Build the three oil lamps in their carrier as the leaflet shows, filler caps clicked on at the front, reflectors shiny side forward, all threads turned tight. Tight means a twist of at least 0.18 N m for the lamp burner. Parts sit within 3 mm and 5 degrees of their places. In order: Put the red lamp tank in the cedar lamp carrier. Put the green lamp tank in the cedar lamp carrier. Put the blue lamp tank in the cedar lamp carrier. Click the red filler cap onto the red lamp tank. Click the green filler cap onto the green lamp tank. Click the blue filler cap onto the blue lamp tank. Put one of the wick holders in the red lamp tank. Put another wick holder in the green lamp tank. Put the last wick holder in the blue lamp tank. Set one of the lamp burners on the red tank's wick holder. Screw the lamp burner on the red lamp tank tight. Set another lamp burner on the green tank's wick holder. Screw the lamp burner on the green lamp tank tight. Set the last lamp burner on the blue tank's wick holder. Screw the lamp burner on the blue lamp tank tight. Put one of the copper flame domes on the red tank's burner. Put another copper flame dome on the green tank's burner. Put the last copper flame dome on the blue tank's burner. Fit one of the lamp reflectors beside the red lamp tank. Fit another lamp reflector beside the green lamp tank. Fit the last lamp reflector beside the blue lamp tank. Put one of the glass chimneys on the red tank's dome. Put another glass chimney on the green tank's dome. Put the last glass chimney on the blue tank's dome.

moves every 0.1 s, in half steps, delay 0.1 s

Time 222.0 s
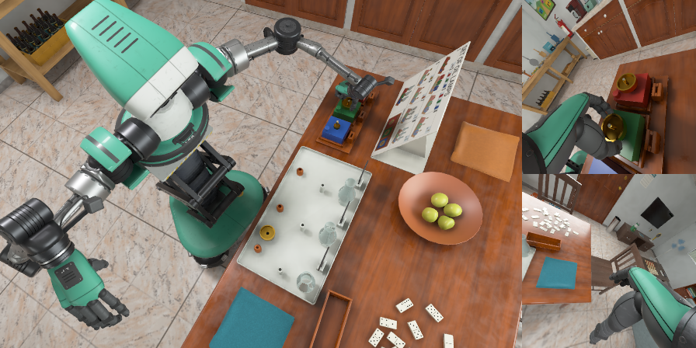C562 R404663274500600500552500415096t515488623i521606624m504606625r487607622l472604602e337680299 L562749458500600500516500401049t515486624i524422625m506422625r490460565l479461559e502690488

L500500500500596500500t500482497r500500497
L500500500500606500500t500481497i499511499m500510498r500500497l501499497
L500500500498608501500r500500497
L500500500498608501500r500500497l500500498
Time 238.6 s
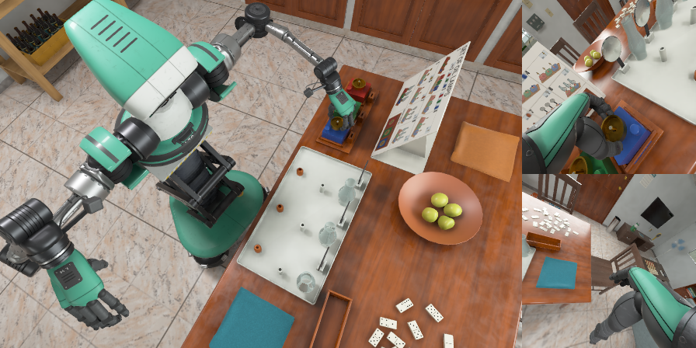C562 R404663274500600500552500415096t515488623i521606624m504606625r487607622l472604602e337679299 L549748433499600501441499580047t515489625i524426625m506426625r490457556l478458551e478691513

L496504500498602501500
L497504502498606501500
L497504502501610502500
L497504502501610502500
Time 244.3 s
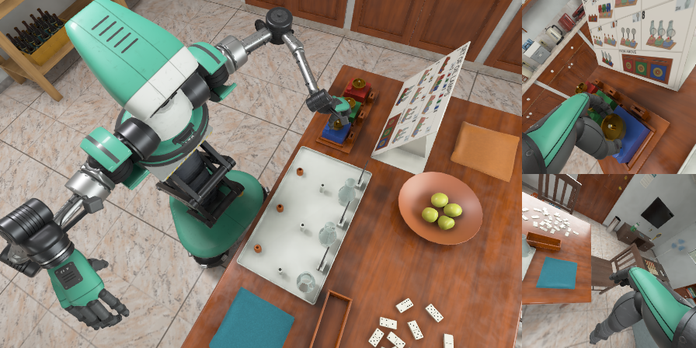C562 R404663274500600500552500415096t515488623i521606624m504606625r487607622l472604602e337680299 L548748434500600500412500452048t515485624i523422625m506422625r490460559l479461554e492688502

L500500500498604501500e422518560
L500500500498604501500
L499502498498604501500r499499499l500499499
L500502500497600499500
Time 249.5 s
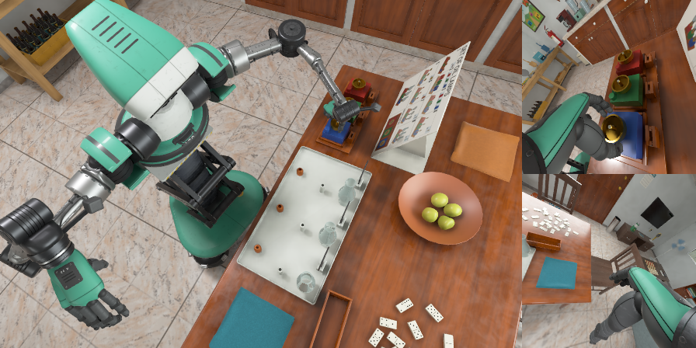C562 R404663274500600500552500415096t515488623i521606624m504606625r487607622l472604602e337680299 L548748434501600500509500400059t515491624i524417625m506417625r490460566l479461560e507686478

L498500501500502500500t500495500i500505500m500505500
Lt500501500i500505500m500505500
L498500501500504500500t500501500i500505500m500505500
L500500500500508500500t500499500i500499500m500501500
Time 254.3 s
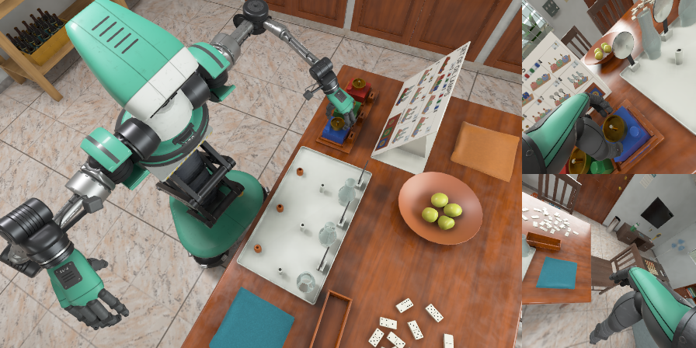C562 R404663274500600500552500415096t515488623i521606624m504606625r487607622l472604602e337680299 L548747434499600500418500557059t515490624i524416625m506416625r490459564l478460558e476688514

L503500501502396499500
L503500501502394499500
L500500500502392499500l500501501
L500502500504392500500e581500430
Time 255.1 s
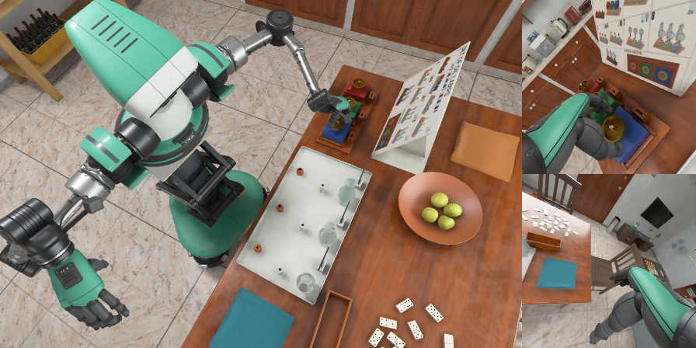C562 R404663274500600500552500415096t515488623i521606624m504606625r487607622l472604602e337680299 L548748434501600498442499419059t515490624i524416625m506416625r490459566l479461560e502687489

L497504499504398502500e539500433
L498506501501420502500
L498504501501448502500e517492466
L498504501501474502500
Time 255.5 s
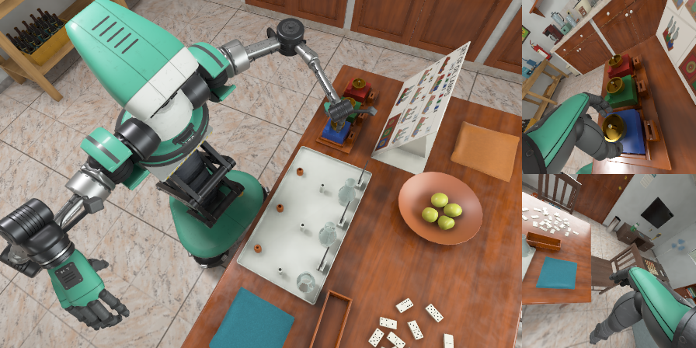C562 R404663274500600500552500415096t515488623i521606624m504606625r487607622l472604602e337680299 L548748434501600500502500400059t515490624i524416625m506416625r490459566l479461560e507687479

hold
hold
hold
Lt500497500i500503500m501503500
L500498500500502500500t500495500i500505500m501505500
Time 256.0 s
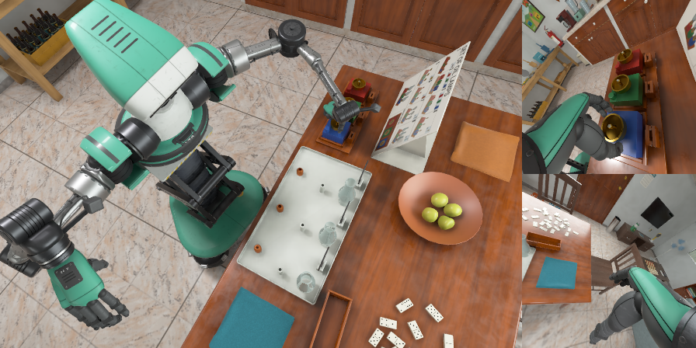C562 R404663274500600500552500415096t515488623i521606624m504606625r487607622l472604602e337680299 L548749434500600500509500400059t515490624i524416625m506416625r490459566l479461560e507686478

Lt500495500i500505500
L498500501500502500500t500496500i500505500m500505500
L498500501500504500500t500496500i500505500m500505500
L500500500500508500500t500499500i500501500m500501500
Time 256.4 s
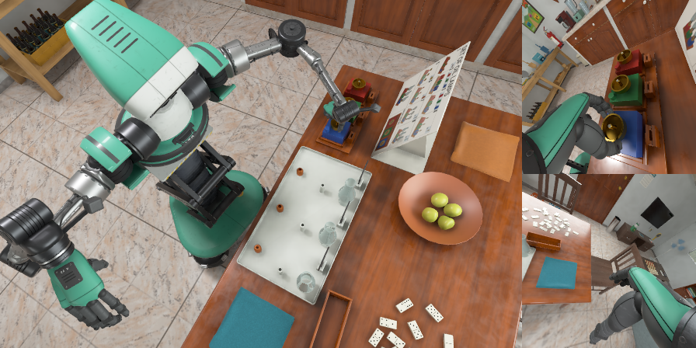C562 R404663274500600500552500415096t515488623i521606624m504606625r487607622l472604602e337680299 L548749434500600500507500400050t515486625i524421626m507422625r490459566l479461560e507686479

L500500500500526500500t500494499i499502499m500502499r500500499l500500499
L500500500500548500500t500489499i499504500m500504499r500500497l501500497
L501500502500576500500t500487498i499506499m500506498
L501500502500596500500r500500497l501499497
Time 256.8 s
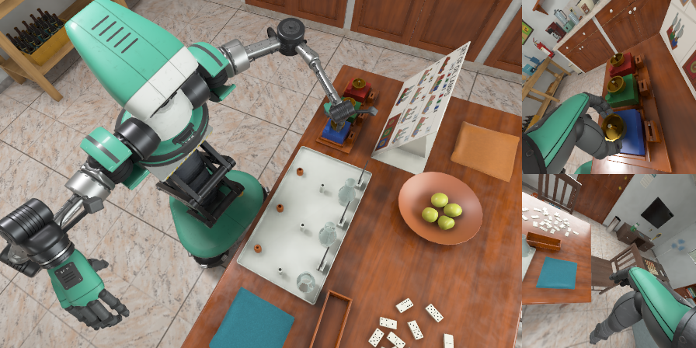C562 R404663274500600500552500415096t515488623i521606624m504606625r487607622l472604602e337680299 L548749434500600500483500401048t516485624i524422625m507422625r490459564l479461558e505686484

L500500500498608501500t500487498i500508499m500507499r500500497l501499497
L500500500498610501500
L500500500500610500500r500500497l500500498
L499500498500608500500
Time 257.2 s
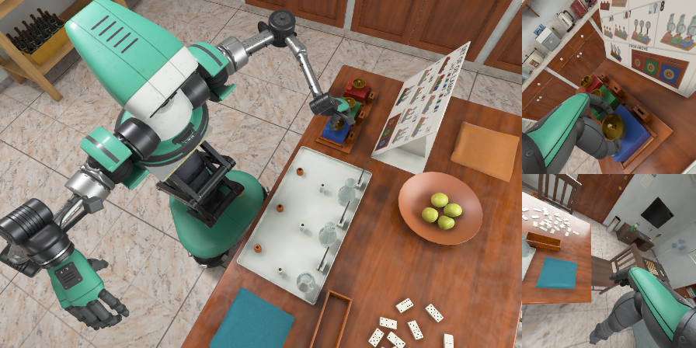C562 R404663274500600500552500415096t515488623i521606624m504606625r487607622l472604602e337680299 L548749434500600500420500440047t515485624i524423625m506423625r490459561l479460555e494687499

L499500498498608501500r500499497l500500498
Re499500498 L499500498498608501500e422512560
L500502500498608501500
L500502500497606502500r500499498l500499499
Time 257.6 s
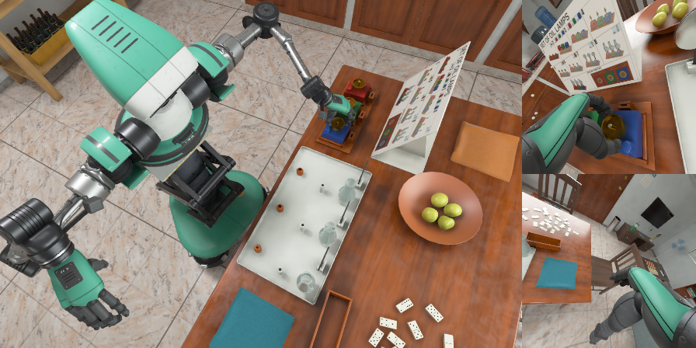C562 R404663274500600500552500415096t515488623i521606624m504606625r487607622l472604602e337680299 L548749434500600501400500502047t515485624i524423625m506423625r490459558l479460553e483688509

L498502501497598502500
L500502500497590502500
L500502500497588502500r499499499l500499499
L500502500498588501500
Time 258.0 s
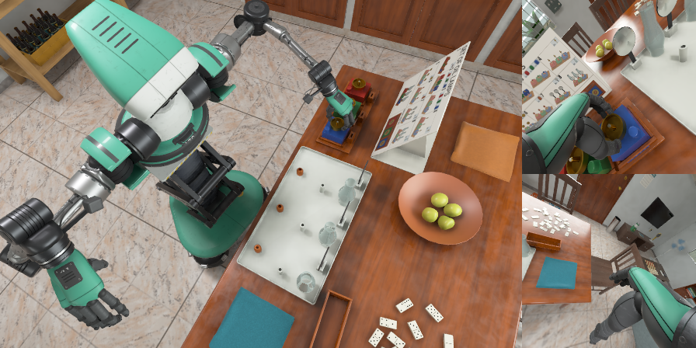C562 R404663274500600500552500415096t515488623i521606624m504606625r487607622l472604602e337680299 L548749434500600501425499566047t515485624i524423625m506423625r490458556l478459552e477689514

L500502500498588501500
L500502500499594503500
L498502501499602503500
L498502501499608503500
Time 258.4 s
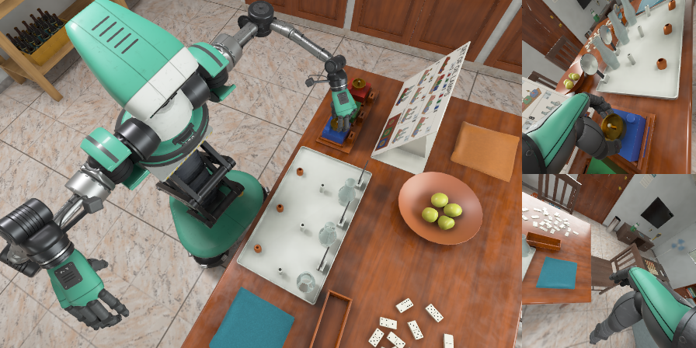C562 R404663274500600500552500415096t515488623i521606624m504606625r487607622l472604602e337680299 L548749434501600500488500599047t515485624i524423625m506423625r490457556l478458551e485688508

L500502500500608504500
L500500500500588504500
L500500500501560502500
L498500501501530502500e523490476
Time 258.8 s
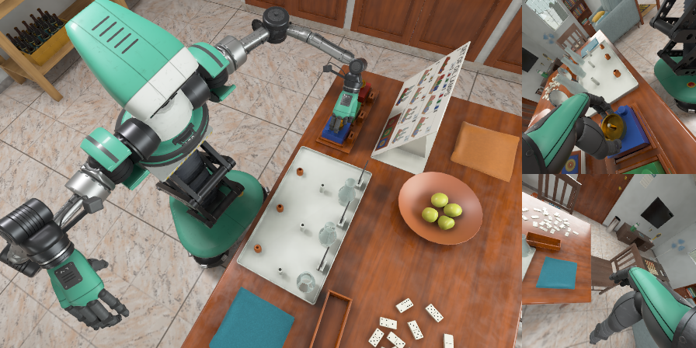C562 R404663274500600500552500415096t515488623i521606624m504606625r487607622l472604602e337680299 L548749434500600499552500585047t515485624i525423625m506423625r490457556l478458551e497688496

L498500501501512502500
hold
hold
L500500500502498499500t501489499i499505500m500505499
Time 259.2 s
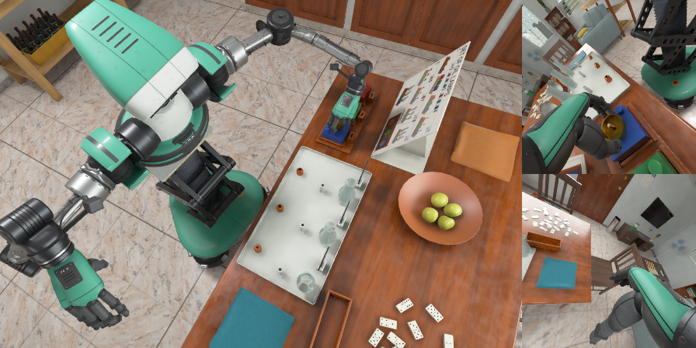C562 R404663274500600500552500415096t515488623i521606624m504606625r487607622l472604602e337680299 L548749434500600499560501580047t515485624i524423625m506423625r490457556l478458551e498687495

L500498500502494499500t501496500i499502500m500502500
L500494500500480500500t500501500i500499500m500499500
L500490500500462500500t500501500m500499500
L500490500500432500500t500501500i500498500m500498500
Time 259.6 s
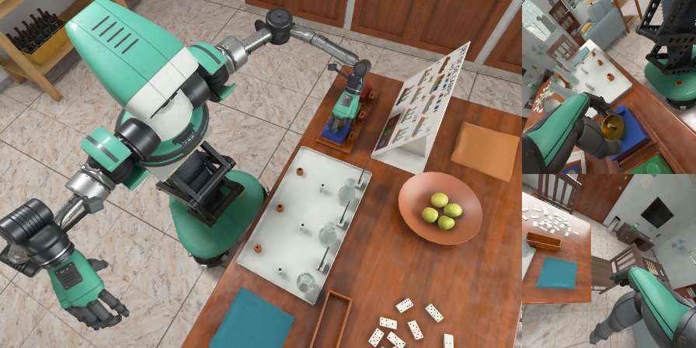C562 R404663274500600500552500415096t515488623i521606624m504606625r487607622l472604602e337680299 L548749434500600500552500585050t515487624i524422626m507422626r490457556l478458551e497687496

L500494500500406500500t500502500i500498500m500498500
L498496501500392500500t500504500i500495500m500495500r500500501l500500501
L500496500499390498500t500503500r500501504l500501504
L500496500499396498500l500501503
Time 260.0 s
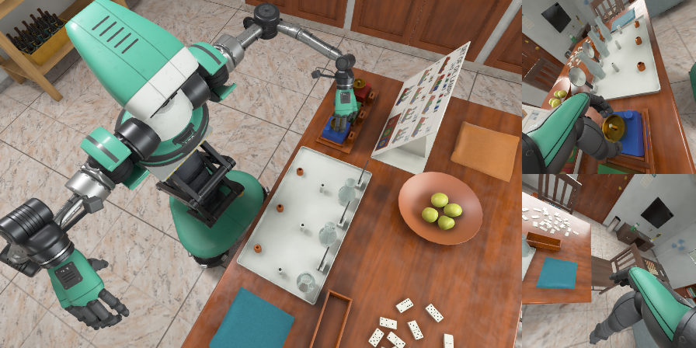C562 R404663274500600500552500415096t515488623i521606624m504606625r487607622l472604602e337680299 L548747434499600501480499598058t515490624i524417626m507417625r490458557l478459552e483689510

L500498500499404498500i499499500r500502506l501502505
L500498500501410497500r500500504l501500503
L499498498501412497500r500500504l500500503
L499498498502410499500r500500502l500500502
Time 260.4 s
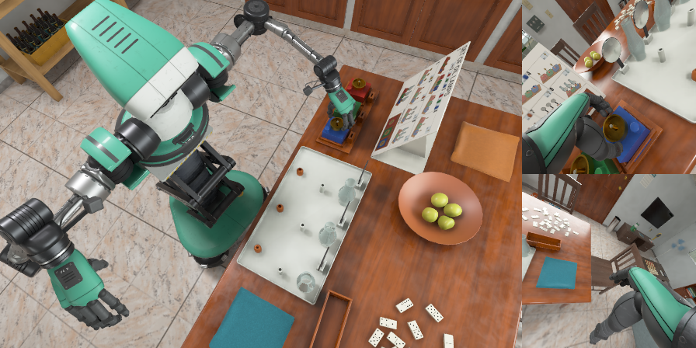C562 R404663274500600500552500415096t515488623i521606624m504606625r487607622l472604602e337680299 L548747434500600500430500571059t515490624i524416626m507416625r490459563l478460557e477688513

L502500499502406499500r500500502
L502500499501400497500
L502500499501394497500r500500501l501500501
L501498502502390499500r500501501
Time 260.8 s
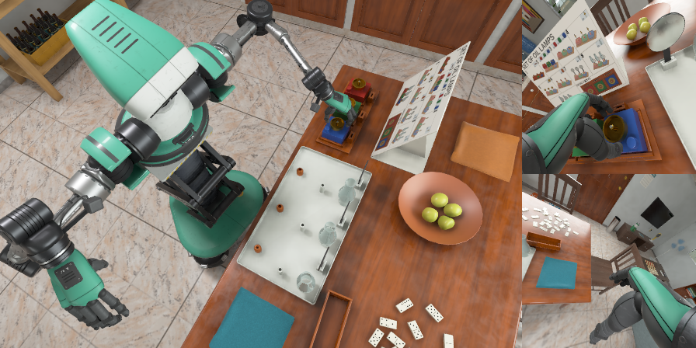C562 R404663274500600500552500415096t515488623i521606624m504606625r487607622l472604602e337680299 L548747434500600499401500511059t515491624i523416626m507416625r490459565l478460558e480687511

L501500502503388501500
L500500500503388501500l500501501e583498422
L500502500504388500500
L501500502504388500500
